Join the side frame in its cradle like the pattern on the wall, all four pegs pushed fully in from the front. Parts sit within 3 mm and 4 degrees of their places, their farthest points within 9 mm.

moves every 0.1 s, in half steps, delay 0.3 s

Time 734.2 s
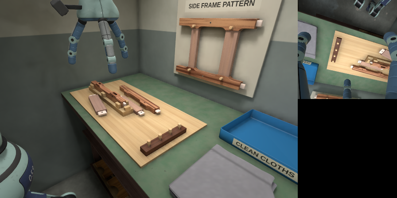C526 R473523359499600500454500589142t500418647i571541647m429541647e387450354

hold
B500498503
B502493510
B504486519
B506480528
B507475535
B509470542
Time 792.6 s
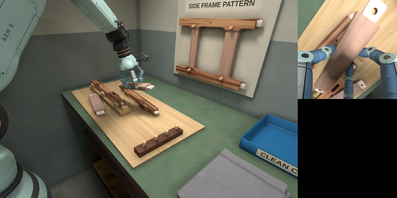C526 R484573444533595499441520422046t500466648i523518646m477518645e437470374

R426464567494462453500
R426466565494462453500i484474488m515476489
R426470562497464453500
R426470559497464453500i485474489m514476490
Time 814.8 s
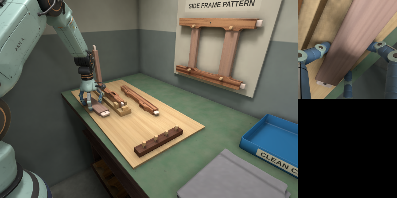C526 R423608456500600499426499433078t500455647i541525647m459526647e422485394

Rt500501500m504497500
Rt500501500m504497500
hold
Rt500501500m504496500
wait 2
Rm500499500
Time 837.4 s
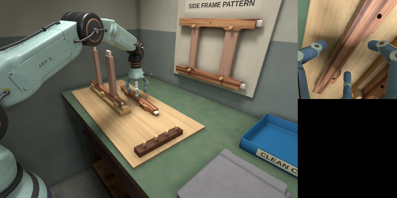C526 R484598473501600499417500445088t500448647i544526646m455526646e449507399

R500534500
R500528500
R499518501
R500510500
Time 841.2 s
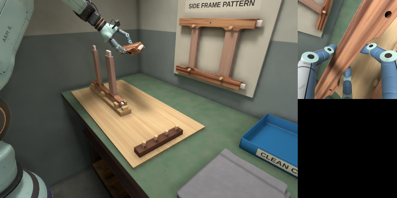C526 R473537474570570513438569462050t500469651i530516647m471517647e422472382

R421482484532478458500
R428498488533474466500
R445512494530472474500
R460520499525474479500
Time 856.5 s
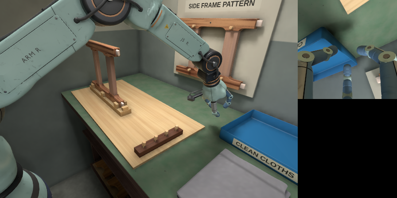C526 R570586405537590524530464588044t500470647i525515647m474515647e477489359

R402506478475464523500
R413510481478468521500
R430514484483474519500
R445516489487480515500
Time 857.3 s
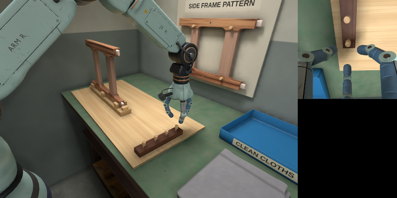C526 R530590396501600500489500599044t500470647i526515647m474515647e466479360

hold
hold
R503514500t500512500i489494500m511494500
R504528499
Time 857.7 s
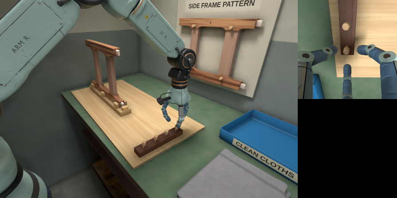C526 R529594396500600500487500599044t500470647i526515647m474515647e467481361

R503530497t500513500i489494500m512493500
R501522499i494496499m506497499
R500514500t500505498i493496497m507496497
Rt500505500i495497500m505497500
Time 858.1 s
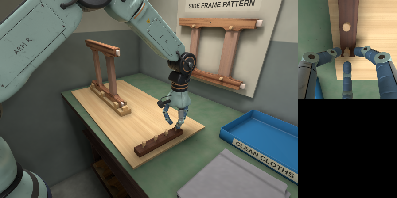C526 R529597396499600499487500599029t500478647i520511647m481511647e469482362

hold
Rt500500499i499500500m501499500
Rt500505497i493496495m507496495
Rt500509494i487493491m513493491
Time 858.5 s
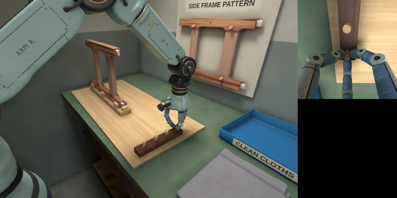C526 R529600396500600500487500599012t500486647i512507646m489507647e470484363

Rt500511494i487492491m514492490
hold
Ri487493492
Rm513493492
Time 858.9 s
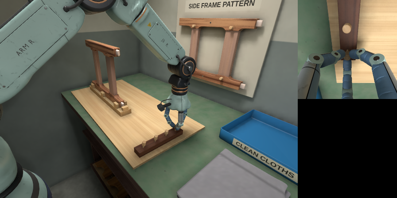C526 R529600396500600500487500599009t500487646i511506645m490506646e470484362

hold
hold
R500484500
R499466501
R490456504497498497500
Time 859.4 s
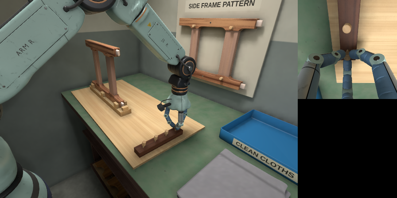C526 R529600396500600500487500599009t500487645i511506645m490506645e470484362

R477456511494496494500
R449458521489492488500
R421464533485488481500
R401466538482484473500
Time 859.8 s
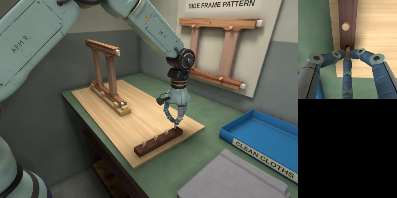C526 R528593396501600498486502599009t500487645i511506645m490506645e467481362

R390466538481482468500
R386468537483482464500
R384474535487480460500
R384484538488478456500
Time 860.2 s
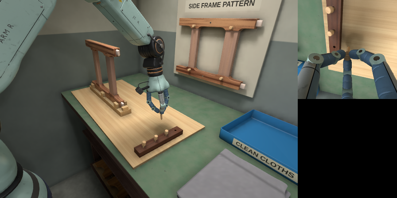C526 R511585403519597488477517596009t500487645i511506645m490506645e452471363

R389494542490478452500
R401506550492476447500
R415514553494476445500
R424520553497474445500
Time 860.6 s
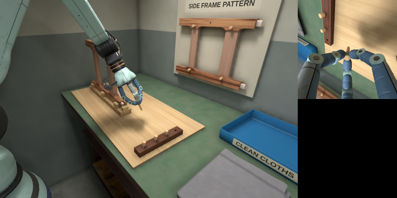C526 R486579412551585483471535589009t500487645i511506645m490506645e435464365

R429524548501472446500
R431524543504468446500
R430524539506466448500
R430526536508462454500
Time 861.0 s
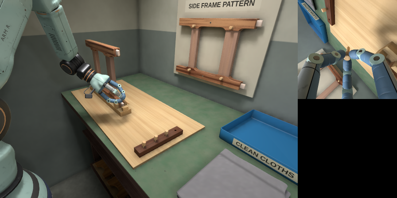C526 R469582423582556494472551581009t500487645i511506645m490506645e423470380

R427530536508456459500
R427534539507452466500i487492492
R427540542506450472500
R435542542508454479500
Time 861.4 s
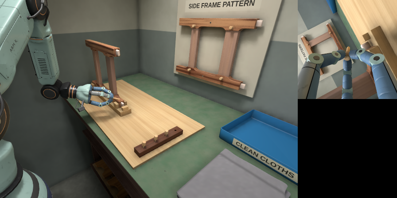C526 R456585432595525517471558576009t500487645i511506645m490506645e409487397

R451538541506462486500
R479524536502476493500
R504510527500488497500
R511504514
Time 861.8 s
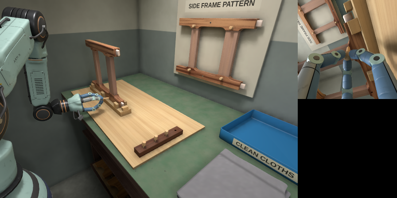C526 R440593443586504551458561567009t500487645i511506645m490506645e398504407

hold
hold
hold
R507498502
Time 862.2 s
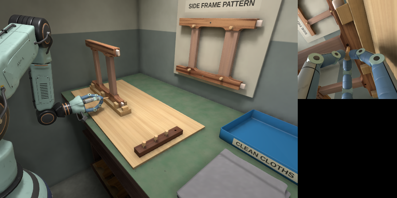C526 R438596449580500561452562562009t500487645i511506645m490506645e399510409

R513498505
R514498509
R510498510497500497500
R507498510483500488500
R507500510468500475500
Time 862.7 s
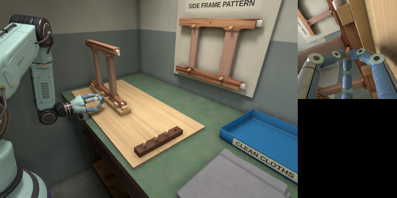C526 R439596449580500561452562562009t500487645i511506645m490506645e401510409

R505500509446500458500
R506502506427500443500
R504502504420500438500
R504502504418500437500
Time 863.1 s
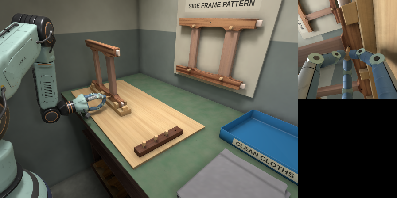C526 R441596452580500561459574554009t500487645i511506645m490506645e403509410

R503502503418500437500
R503502503421500437500
R504502502420500436500
R504502502418500437500
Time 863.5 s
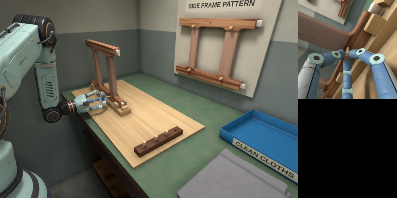C526 R442596453580501561500600499008t500487645i511506645m490506645e403509410

R506502503418500437500
R506500503420500438500
R506500503418500437500
R506500503418500437500
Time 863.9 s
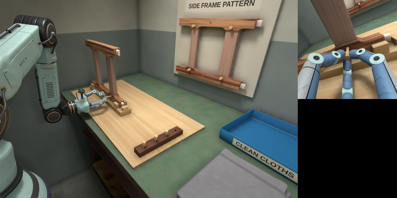C526 R442597453580501561542571444008t500487645i511506645m490506645e404510410

R506500503421500437500
R506498503420500436500
R506498503420500438500
R506498503418500437500
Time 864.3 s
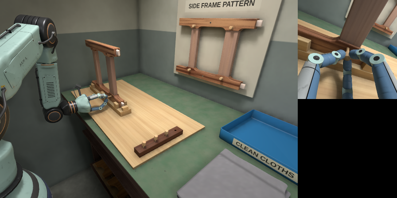C526 R443597453580501560560501420008t500487645i511506645m490506645e404510410

R506500503418500437500
R506500506427500443500i488491491
R504500504453500462500
hold
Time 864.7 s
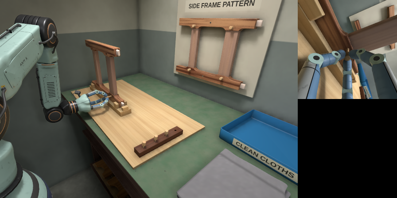C526 R443597453580501560543430444008t500487645i511506645m490506645e405510410

hold
hold
R503498503536498529500
R504498504572498556500
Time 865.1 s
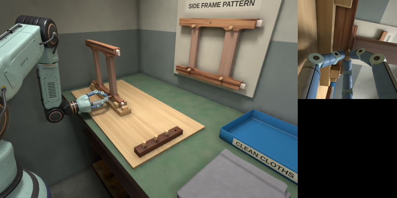C526 R444597454580501560520406474008t500487645i511506645m490506645e405510410

R506498503585500566500
R507500504587500569500i486492492m511492493
R507500504590500569500
R507500504589500567500
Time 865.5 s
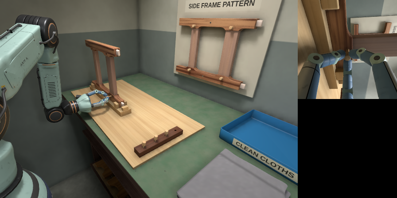C526 R444597454579501561538421452008t500487645i512505645m491506645e405510410

R507498507587500569500
R508498506587500569500
R507500504587500569500
R507500504587500569500
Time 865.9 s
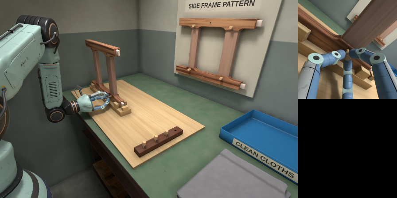C526 R445597454579501561561491421008t500487645i512505645m491506645e406510410

R508500506587502569500
R508500506587502569500i485493492
R507500504587500569500
R508500503587500569500
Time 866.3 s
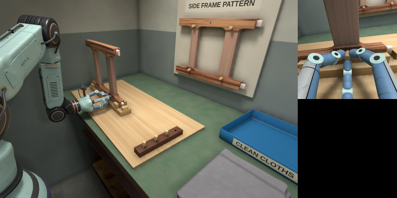C526 R445597455579501561545567441008t500487645i512505645m491506645e407510410

R510500505589500570500
R508500506587502569500
R507502504587502569500
R506502503576500560500
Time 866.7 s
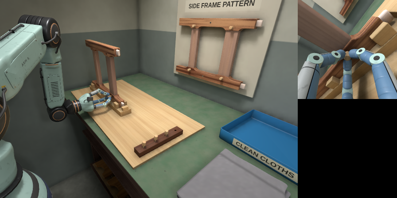C526 R446596456579501561500600498008t500487645i511505645m491506645e408510410

R506500503514500512500
R504500502451500463500
R506500503422500439500
R506502503415500434500
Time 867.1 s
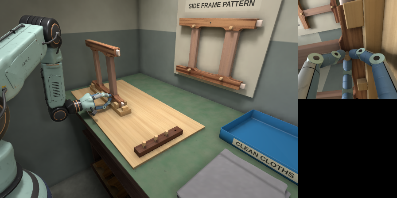C526 R447597456579500561458572555008t500487645i511505645m491506645e408510410

R503502503414500433500
R503500503414500433500
R504500504415500434500
R504500504421500440500i489491492m513494493
